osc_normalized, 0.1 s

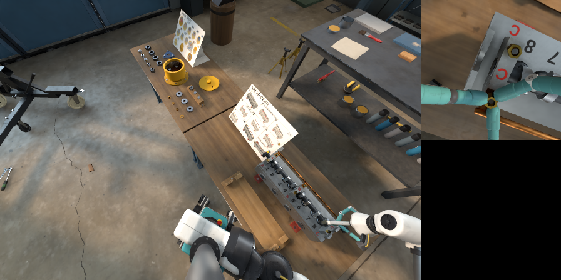R 335 -506 170, 0 1 -100, 60 80 1, 9, tips 0 -10 166, 11 4 167, -8 8 167. Base. Camera 88 16 1016, 39 21 -90, 46 -89 -1

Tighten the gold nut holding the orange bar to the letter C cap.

[0.000, 0.000, 0.000, 0.000, 0.000, 0.000, 0.82, 0.000, 0.000, 0.000, 0.000, 0.000, 0.000, 0.000, 0.000, 0.000, 0.000, 0.000, 0.000]
